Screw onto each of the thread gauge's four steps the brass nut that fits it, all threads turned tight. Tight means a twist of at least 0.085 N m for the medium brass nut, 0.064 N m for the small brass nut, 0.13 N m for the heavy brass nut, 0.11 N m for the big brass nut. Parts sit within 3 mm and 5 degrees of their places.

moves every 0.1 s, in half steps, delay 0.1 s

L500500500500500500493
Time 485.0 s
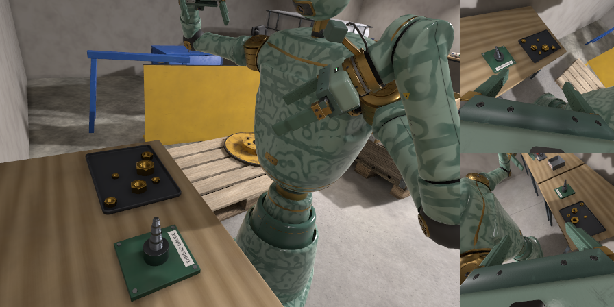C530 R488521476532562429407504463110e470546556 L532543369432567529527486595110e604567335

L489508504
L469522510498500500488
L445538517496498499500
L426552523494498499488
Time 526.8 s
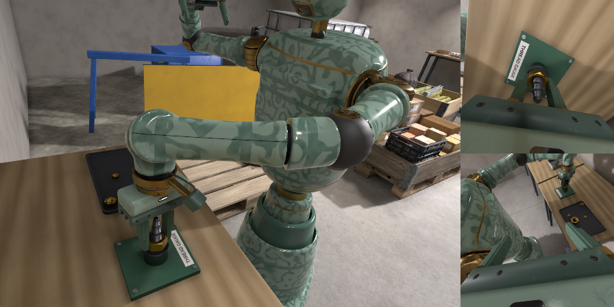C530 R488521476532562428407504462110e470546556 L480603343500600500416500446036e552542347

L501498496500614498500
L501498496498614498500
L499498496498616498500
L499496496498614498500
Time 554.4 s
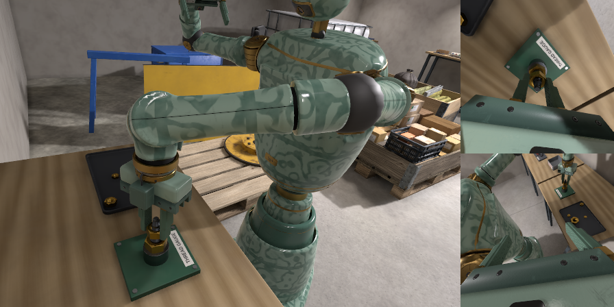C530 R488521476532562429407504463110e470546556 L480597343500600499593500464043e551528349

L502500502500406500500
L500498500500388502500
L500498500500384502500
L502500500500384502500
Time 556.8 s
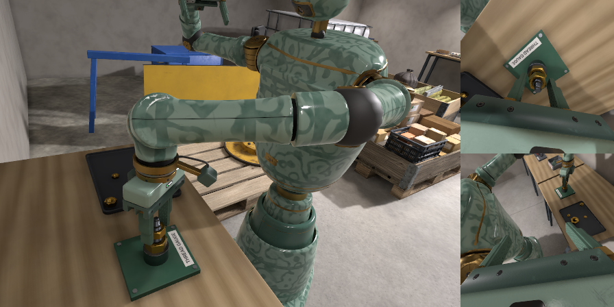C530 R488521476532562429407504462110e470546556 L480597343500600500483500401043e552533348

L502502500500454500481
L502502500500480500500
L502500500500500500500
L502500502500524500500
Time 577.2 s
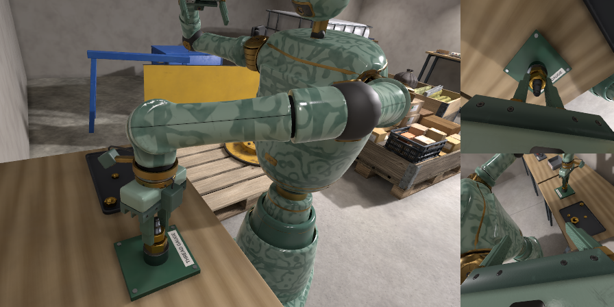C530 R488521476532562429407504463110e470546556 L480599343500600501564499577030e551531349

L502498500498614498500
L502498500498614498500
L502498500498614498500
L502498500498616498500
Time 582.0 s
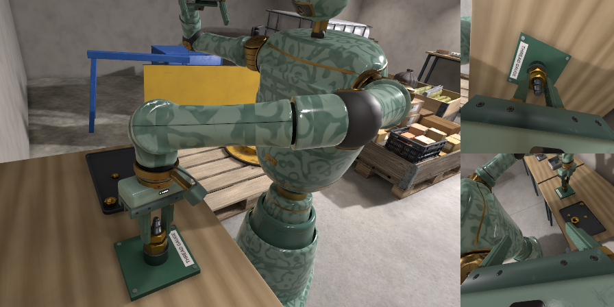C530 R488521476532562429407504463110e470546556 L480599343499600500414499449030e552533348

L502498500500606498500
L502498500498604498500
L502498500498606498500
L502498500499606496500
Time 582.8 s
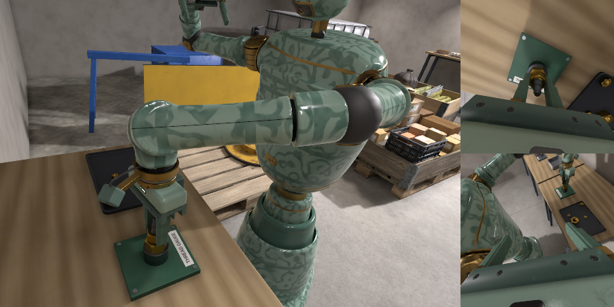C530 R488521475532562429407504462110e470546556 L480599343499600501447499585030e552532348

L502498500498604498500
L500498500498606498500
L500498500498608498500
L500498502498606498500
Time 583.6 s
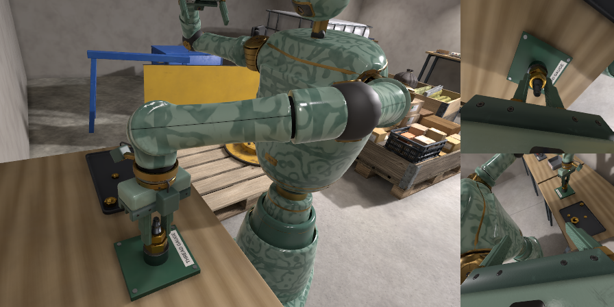C530 R488521475532562429407504463110e470546556 L480599343500600501584500555030e552531349

L502498502498606498500
L502498502498604498500
L502498502498586498500
L502498502498568498500
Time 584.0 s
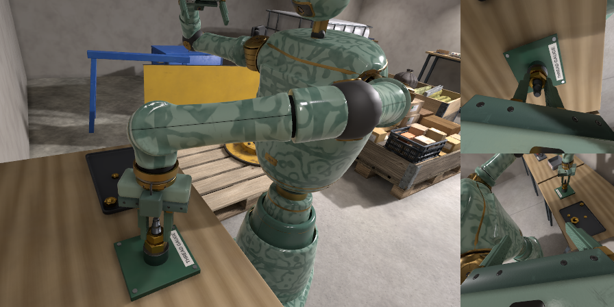C530 R488521475532562429407504463110e470546556 L480599343499600501599501486030e552530349

L502498502497552497500
L502498502497540497500
L502498502498528498500
L502498502498518498500
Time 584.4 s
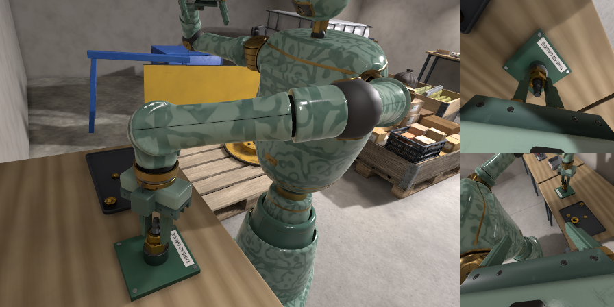C530 R488521475532562429407504463110e470546556 L480599343499600500590501457030e552530349

L502498502498512498500
hold
L502498500500500500500
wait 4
L500498502500500500513
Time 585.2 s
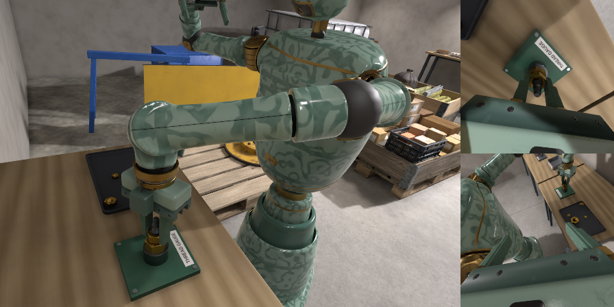C530 R488521476532562429407504463110e470546556 L480599343499600501589501454030e552530349

hold
hold
L502490500500488500500
L502474500500470500500
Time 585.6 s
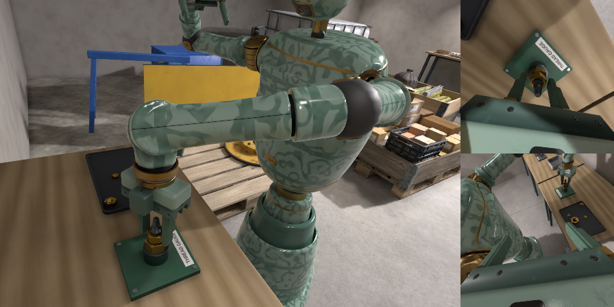C530 R488521475532562429407504463110e470546556 L480599343499600501590501457043e552530349

L502456500500448500500
L502442500500428500500
L497436503498420502500
L494440507497416505500
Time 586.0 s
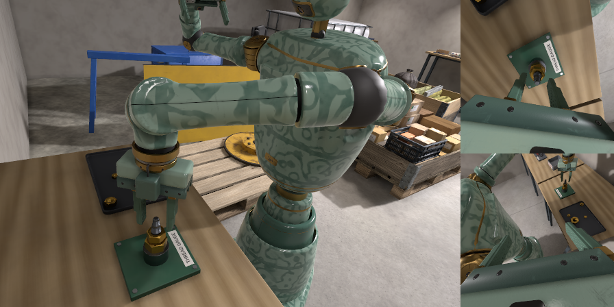C530 R488521475532562429407504462110e470546556 L480588343499600500600501503043e552524350

L486460519495418513500
L472482533491420523494
L464498541489422530500
L462502545492422535496
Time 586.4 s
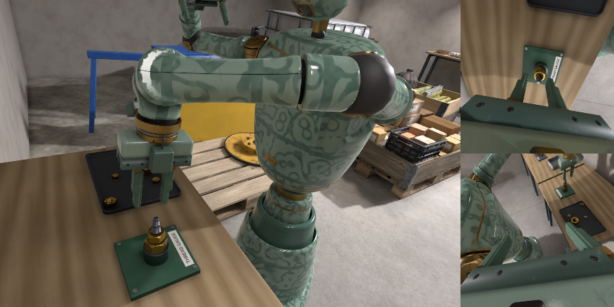C530 R488521475532562429407504462110e470546556 L476583348490599493585512551037e553521350

L461504547496422538500
L461508547499424541497
L459514548503426544500
L457522550507428544500
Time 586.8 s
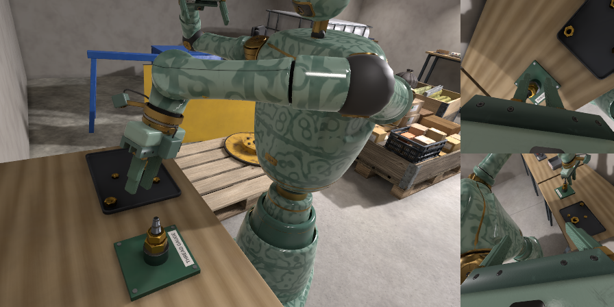C530 R488521476532562429407504462110e470546556 L467585359469592478531532589029e552522350

L456530552510430547500
L454538553514432548500
L453546557518434551500
L450554561519434553500
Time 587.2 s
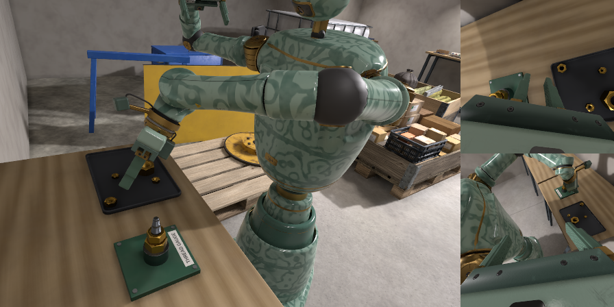C530 R488521476532562429407504463110e470546556 L457593370453582467474523594029e545531355

L456548552519444547500e457550540
L466538542516458538500e463526541
L480522524511476525500e478506528
L494508509506490511500e492502510
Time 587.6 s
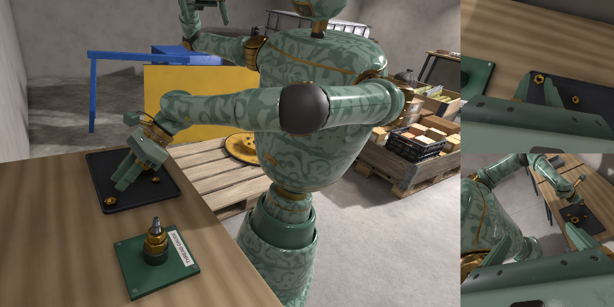C530 R488521476532562429407504463110e470546556 L450601379444573460442501582029e537537363

hold
L502498498500500500500
L500498500
L493514496498506500500
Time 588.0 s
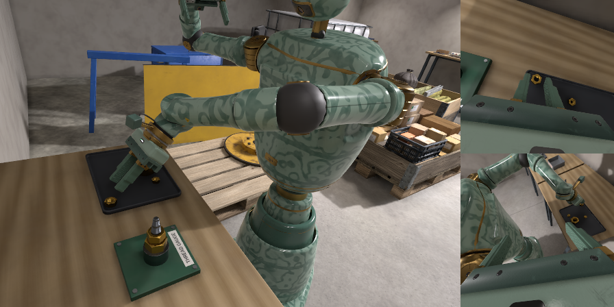C530 R488521476532562429407504463110e470546556 L449601379444572459442500581029e537537363

L481538492498514500500
L480552488500514500500
L484548490500508500500
L491532494
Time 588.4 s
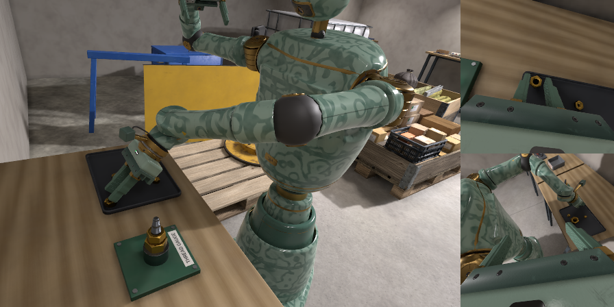C530 R488521475532562429407504463110e470546556 L445610377441572464448500585029e536545363

L498514500
hold
hold
L500498500500500500471
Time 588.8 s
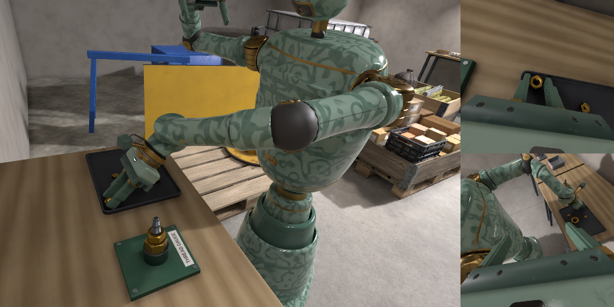C530 R488521476532562429407504463110e470546556 L445612377441572464448501586029e536546364

L500498500
hold
hold
hold
L502484500
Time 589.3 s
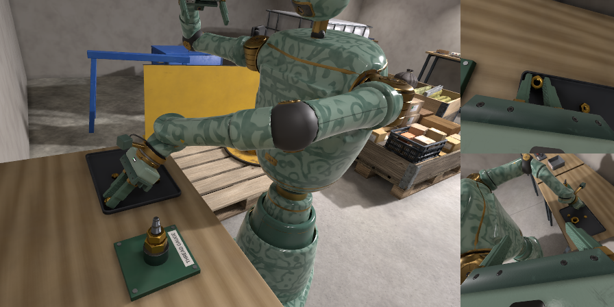C530 R488521476532562429407504463110e470546556 L445612377441572464448501586024e536546364

L502460500
L505434497
L512414490502496500500
L531412478502490500500
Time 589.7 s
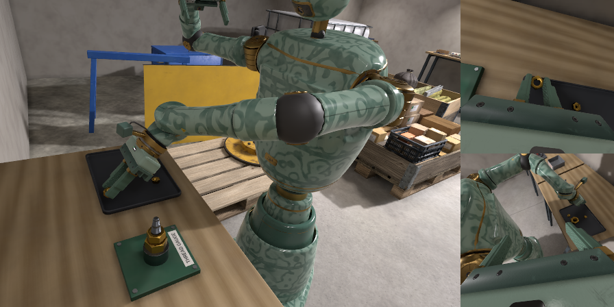C530 R488521476532562428407504462110e470546556 L446600376441572464448500585024e538539361

L553424464502484500500
L569438454500480500500
L576448449500478500500e546446467
L579458445500476500500
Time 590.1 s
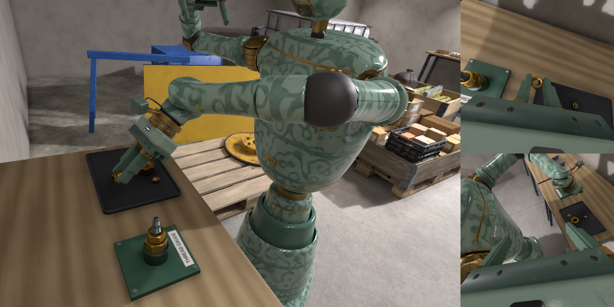C530 R488521475532562429407504462110e470546556 L459586368446572457437499578024e547527353

L582464444500474498500
L584476442500474498500
L586486443500474500500
L579496447500476500500
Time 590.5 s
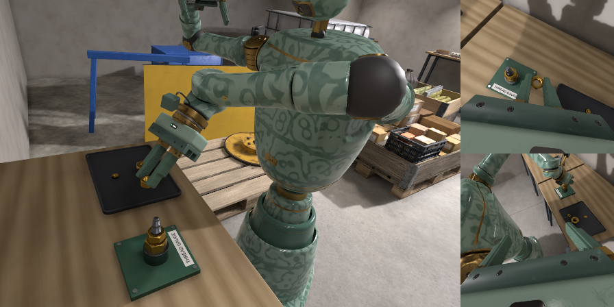C530 R488521476532562428407504462110e470546556 L476581355454572448424499565024e560520346

L562502460498480500500
L538502475
L514502491500494498500
hold
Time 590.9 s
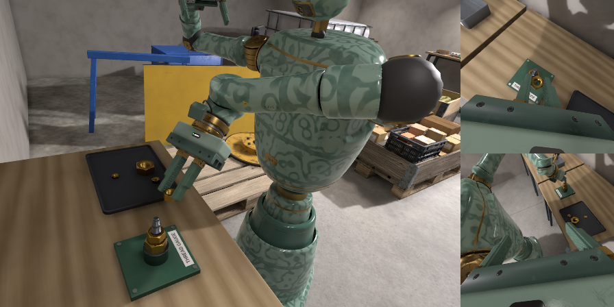C530 R488521476532562429407504463110e470546556 L485581350460572443418500558024e565520343

L500500500500500500500
hold
hold
L496502491
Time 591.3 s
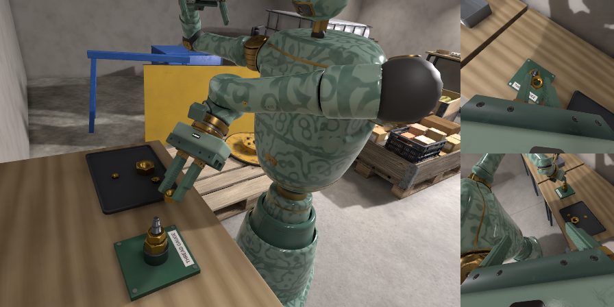C530 R488521476532562429407504462110e470546556 L485581350460572443418500558024e565520343

L489504477
L483512466
L478522458
L482530468
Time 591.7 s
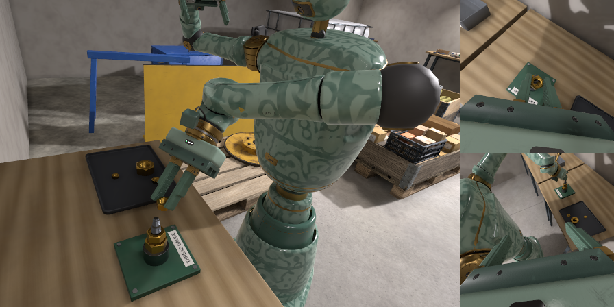C530 R488521476532562429407504463110e470546556 L481584343460572444418500558024e565523342

L493530486
L500520500
L502508502498500500500
hold
